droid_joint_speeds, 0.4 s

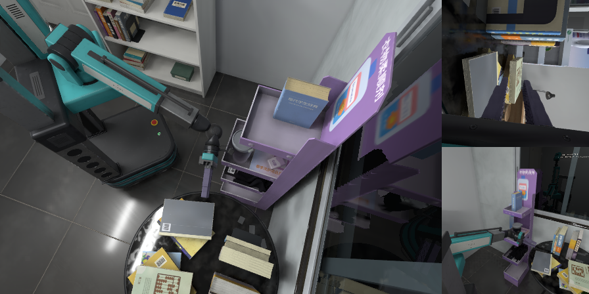R joints 51 71 125 -83 -70 22, 288 -690 836, -54 -81 -22, -21 -13 97, 29. Torso joints 591. Camera 238 -911 1904, 17 33 -93, 90 -44 1

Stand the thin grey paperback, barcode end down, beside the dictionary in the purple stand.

[-0.04, -0.38, 0.046, -0.41, -0.04, 0.27, 0.78, 0.000]
